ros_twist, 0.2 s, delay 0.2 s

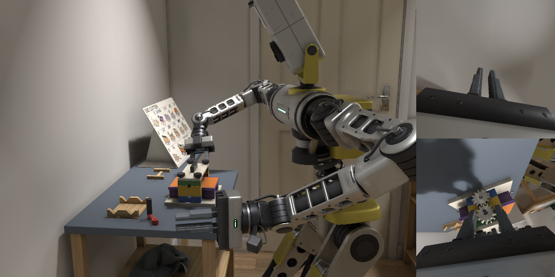R 327 -340 76, 9 70 -71, -95 27 14, 39. L 429 369 169, 100 0 0, 0 0 100, 13. Base. Camera 458 1154 511, -11 -97 -21, -99 12 -2

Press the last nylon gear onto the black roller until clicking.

right_twist: {linear: {x: -0.001, y: -0.004, z: 0.000}, angular: {x: -0.02, y: 0.00, z: 0.03}}
right_gripper: {position: 0.054}
left_twist: {linear: {x: 0.000, y: 0.000, z: 0.000}, angular: {x: 0.00, y: 0.00, z: 0.00}}
left_gripper: {position: 0.013}
cmd_vel: {linear: {x: 0.000, y: -0.001}, angular: {z: 0.00}}
